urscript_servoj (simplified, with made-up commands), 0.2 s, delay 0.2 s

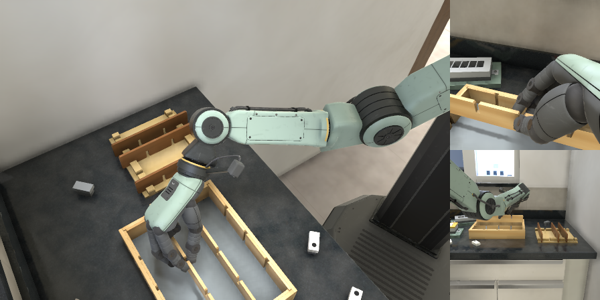R joints 47 46 53 44 -71 -19, 714 -410 965, 27 46 -84, 92 -38 9, 0, tips 19 46 148, 31 65 150, 8 65 150, -14 52 67. Torso joints 658. Camera 919 -172 1697, -50 -36 -79, -59 81 1
servoj([0.8208, 0.8108, 0.9190, 0.7759, -1.2448, -0.3339])
rq_move(255)
set_thumb([0.019, 0.046, 0.148])
set_index([0.031, 0.065, 0.150])
set_middle([0.008, 0.065, 0.150])
set_ring([-0.014, 0.052, 0.067])
set_torso([0.658])

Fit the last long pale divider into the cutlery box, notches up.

servoj([0.8206, 0.8118, 0.8932, 0.7817, -1.2269, -0.3527])
set_thumb([0.022, 0.065, 0.141])
set_index([0.029, 0.055, 0.146])
set_middle([0.007, 0.057, 0.145])
set_ring([-0.014, 0.052, 0.068])
